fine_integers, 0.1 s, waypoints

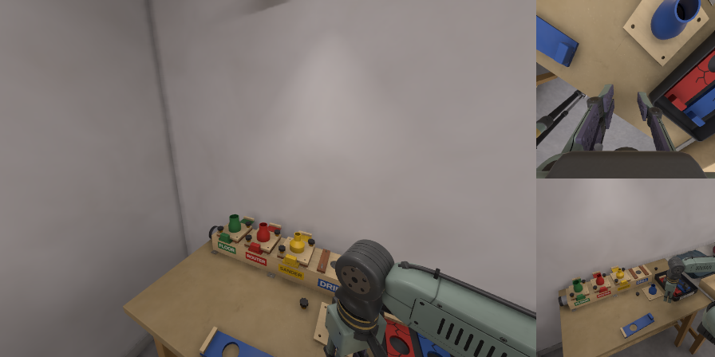R 514 7 104, 0 -1 -100, 64 -77 0, 38. Base. Camera 239 42 568, 85 43 -29, 45 -89 0
51361,698,10437,29504,10631,-38,3831,0,0,0

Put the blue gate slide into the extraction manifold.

50324,5775,10184,30531,7335,-40,3832,-12,-3,-2
